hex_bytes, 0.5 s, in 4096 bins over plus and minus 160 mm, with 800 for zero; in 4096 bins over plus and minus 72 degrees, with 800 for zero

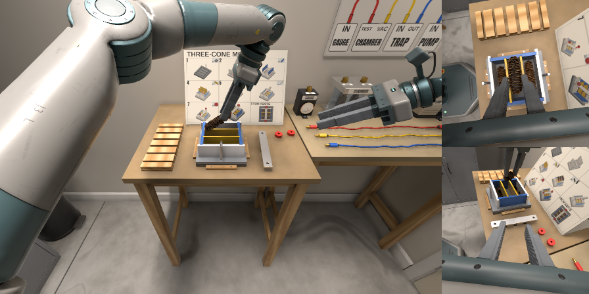R 283 282 448, -74 57 34, 42 1 91, 40. L 11 309 532, -37 93 0, 0 0 100, 27. Base. Head 0 40. Camera 459, 0 65 76, 100 0 0

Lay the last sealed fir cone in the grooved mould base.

800800800800800800AF37777F997C8087EB7F1FFF800800800800800
